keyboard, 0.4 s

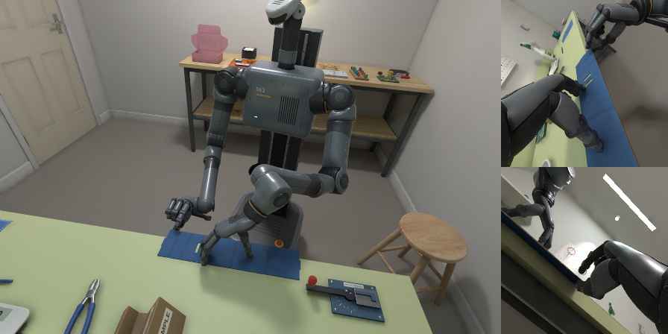R -191 600 496, -14 -1 -99, 14 -99 -1, 4, tips 17 32 123, 25 62 124, 6 44 74, -13 40 66. L -24 589 404, -2 94 -34, 100 4 6, 96, tips 17 14 122, 29 -106 124, 6 -107 125, -18 -107 121. Base. Camera 606, 4 59 81, 100 -6 0

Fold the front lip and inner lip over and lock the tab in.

R> a2 s9 z5 thumb -1 -7 2 index 0 5 2 middle 0 0 1 ring 0 0 1 L> thumb 0 -1 0
